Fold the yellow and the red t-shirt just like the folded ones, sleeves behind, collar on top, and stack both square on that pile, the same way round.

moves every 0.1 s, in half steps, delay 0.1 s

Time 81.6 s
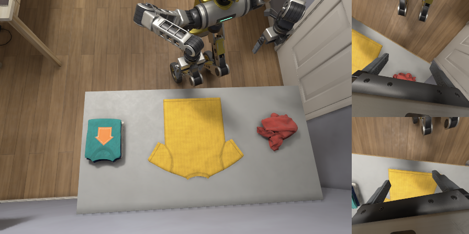C575 R521725365500600500593500538110e470686414 L609703388500600500593500537110e635668452

hold
R500496500 L500496500
R500486500e500486500 L500486500e500486500
R500472500e500472500 L500472500e500470500
R500460500e500460500 L500460500e500460500
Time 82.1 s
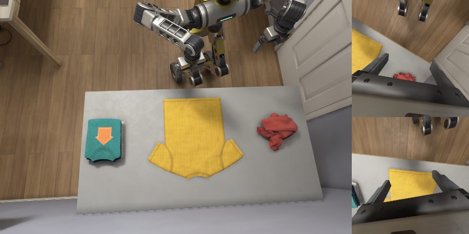C575 R521721365500600500593500538110e470683414 L609700388500600500593500537110e634665452

R500450500e501456502 L500450500e499458498
R500446500e503452500 L500448500e497458497
R500452500e501456502 L500454500e499458498
R500460500e500458500 L500460500e500458500
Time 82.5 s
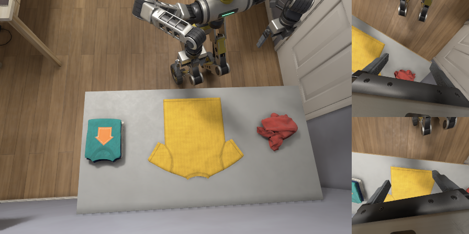C575 R521711365500600500593500538110e470673414 L609690388500600500593500537110e634656452

R500462500e500458500 L500460500e500458500
R500460500e500458500 L500458500e500458500
R500458500e500458500 L500460500e500458500
R500458500e500458500 L500458500e500458500
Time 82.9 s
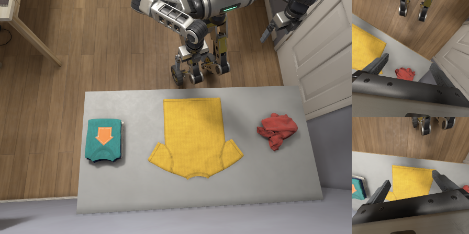C575 R521702365500600500593500538110e470664414 L609681388500600500593500537110e634647452

R500458500e500458500 L500458500e500458500
R500458500e500458500 L500458500e500458500
R500460500e499460498 L500460500e500458500
R500464500e499462498 L500464500e501458502
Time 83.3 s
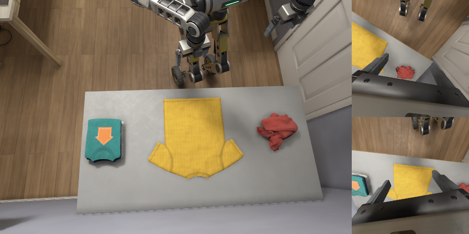C575 R521693365500600500593500538110e470656414 L609672388500600500593500537110e634638452

R500474500e496466498 L500474500e504460502
R500488500e497480500 L500488500e504476502
hold
hold
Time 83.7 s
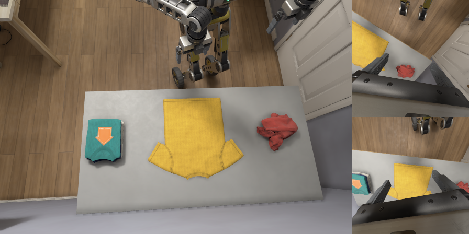C575 R521690365500600500593500538110e470651414 L609669388500600500593500537110e635633452

hold
L500498500
hold
B500500496
B500500489
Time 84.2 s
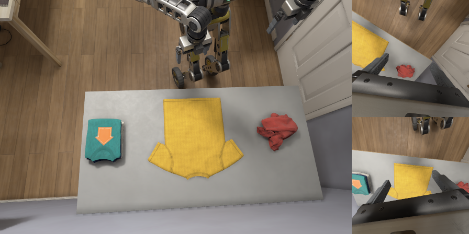C575 R520690365500600500593500537110e469651414 L609669387500600500593500537110e635633452

B500500479
B500500469
L497500500 B500500459
R498500501 B500500451
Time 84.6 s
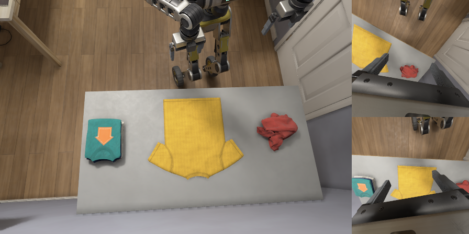C575 R511690370500600500596500529110e464651422 L601669384500600500596500529110e632633446

B500500443
B500500437
R497500500 B500500431
B500500426
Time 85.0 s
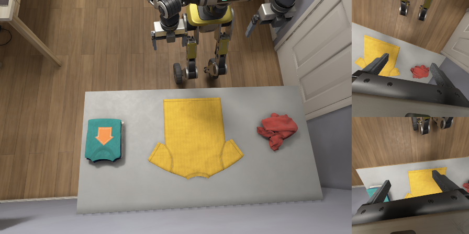C575 R492690382500600500599500511110e455651442 L583669379500600500599500511110e625633435

B500500421
B500500419
B500500417
B500500417
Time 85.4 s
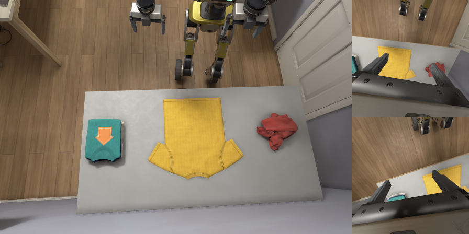C575 R470690402500600500599499487110e450651469 L559669378500600500599500487110e613633422

B500500418
B500500421
B500500424
B500500428
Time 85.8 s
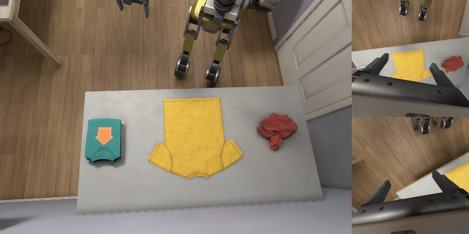C575 R455690426500600499593499464110e451651497 L535669382500600500593500464110e598633412

B500500433
B500500439
B500500447
R502498499 B500500455
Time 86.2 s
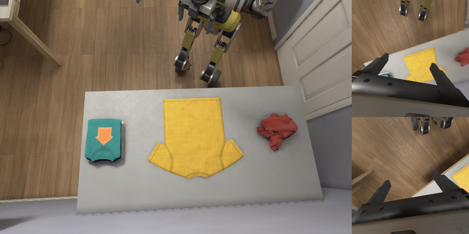C575 R447690447500600499585499448110e456651517 L518669389500600500585500448110e585633407

B500500464
R502500499 B500500473
B500500483
R500500497 L502500499 B501500492
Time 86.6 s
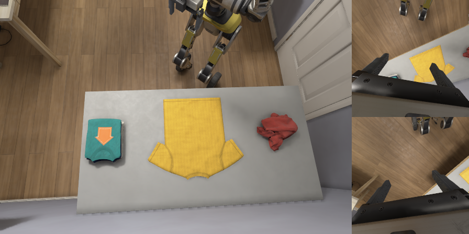C575 R445690458500600499580500441110e460651526 L511669394500600500580500440110e579633406

B507500499
B520500501
B535500500
B548500499
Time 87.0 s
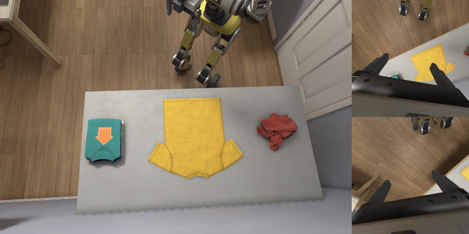C575 R441689452500600499580500440110e456651520 L506668388500600500580500440110e575633400

B556500499
B560500500
B559500500
B552500500
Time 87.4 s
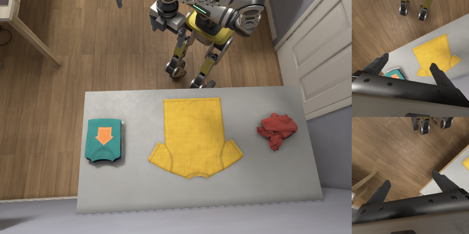C575 R426690432500600500580500440110e441651500 L491669368500600500580500440110e560633380

B542500499
B529500500
B513500500
B504500505
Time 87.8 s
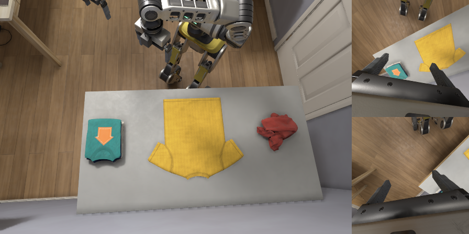C575 R417690420500600500580500440110e433651490 L483669356500600500580500440110e552633369

B503500515
B509500528
L499502493 B514500541
R499502496 B519501552
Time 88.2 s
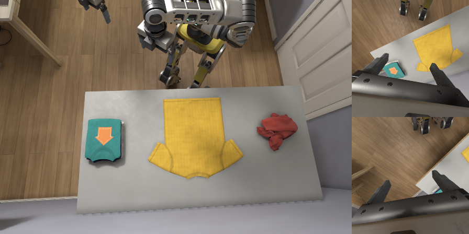C575 R418689410500600499584500446110e428651479 L488669351500600500584500446110e555633368

B522501561
L502500499 B525502568
R500500497 B527502574
L502500499 B528502577
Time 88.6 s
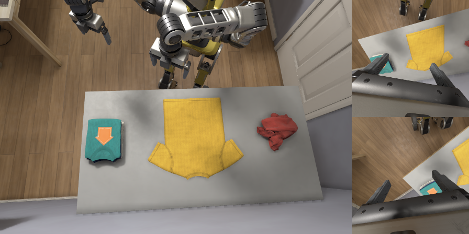C575 R421690378500600500593500464110e418651448 L502668334500600500593500464110e565633364

B528502578
B527502577
B526502574
B524501568
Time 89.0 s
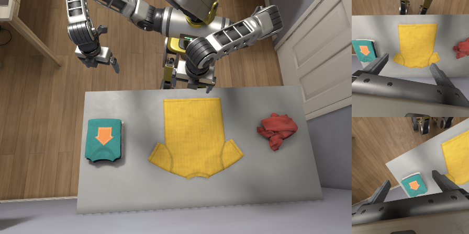C575 R433690343500600500599500486110e414651410 L522668318500600500599500486110e576633362

B521501560
B518501550
B514501540
L498500501 B510500528
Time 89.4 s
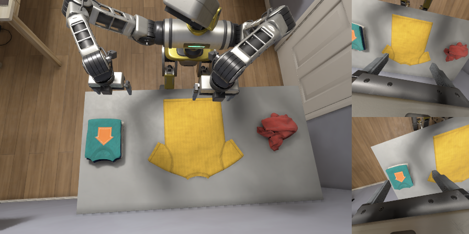C575 R446690321500600500600500502110e416651384 L537669310500600500600500501110e584633362

B505500515
R495500504
hold
L498500501
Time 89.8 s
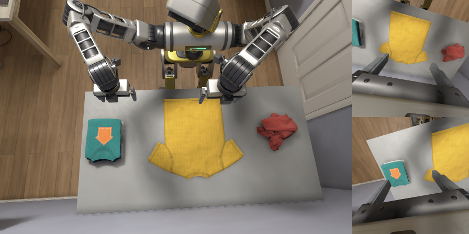C575 R448689318500600500600500504110e416651381 L539668309500600500600500504110e585633362

hold
hold
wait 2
R497500500
R492500499499504498500
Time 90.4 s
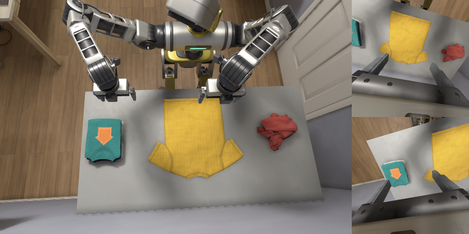C575 R448690318500600500600500504110e416651381 L539669309500600500600500504110e585633362

R482502500497508497500
R472502500496512495500
R463504500495516494500e484516521
R456508500494520492500e482520528
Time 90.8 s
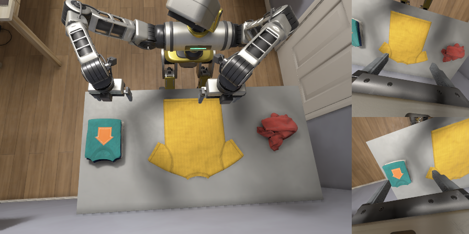C575 R442690318504600497600496496110e413654384 L539669309500600500600500504110e585633362

R449512501492522491500e476528531
R443518501493524488500e472538529
R440524501494526487500e471544527
R440532501494526484500e471552527
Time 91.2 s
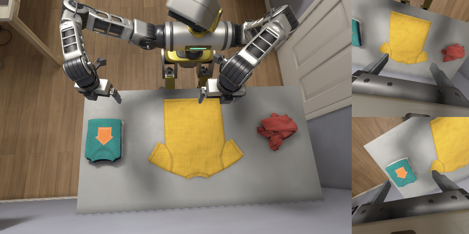C575 R431694318511599490597487479110e408662390 L539669309500600500600500504110e585633362

R445542499494526484500e471558524
R449552496496526483500e471568519
R458560491497526481500e475570511
R469566485499522480500e479574500
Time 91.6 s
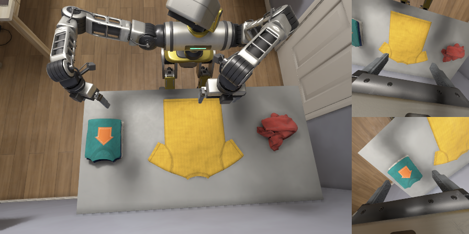C575 R420704317522596484588473462110e402676394 L539669309500600500600500504110e585633362

R484572477500518479500e483578489
R500578469502516480500e486582478
R516578460503512482500e493578467
R533574452503506485500e498574454
